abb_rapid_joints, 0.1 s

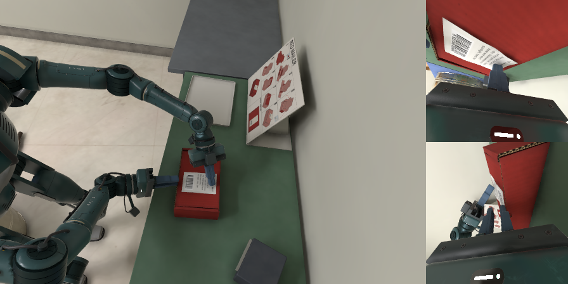R joints 82 5 -122 94 -10 -71 33, 549 84 93, 92 33 -19, -20 -2 -98, 15. L joints 77 21 -82 47 107 -57 -49, 672 101 86, 26 -55 -79, 90 43 0, 0. Torso joints 351. Base. Camera 648 -332 867, 1 61 -79, 99 8 8
T_ROB_R: MoveAbsJ [82.3,5.0,-121.9,93.6,-9.7,-70.8,32.8], vmax, fine, tool0;
T_ROB_R: g_MoveTo 14.8;
T_ROB_L: MoveAbsJ [77.3,21.3,-81.9,46.5,106.7,-57.0,-49.0], vmax, fine, tool0;
T_ROB_L: g_MoveTo 0.0;
Set_torso [350.8];
Set_base [0.0,0.0,0.0];

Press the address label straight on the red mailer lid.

T_ROB_R: MoveAbsJ [84.6,8.9,-123.1,100.6,-10.1,-73.3,33.1], vmax, fine, tool0;
T_ROB_R: g_MoveTo 23.2;
T_ROB_L: MoveAbsJ [76.9,20.7,-82.0,45.5,106.7,-57.1,-49.5], vmax, fine, tool0;
Set_base [0.2,0.2,0.0];
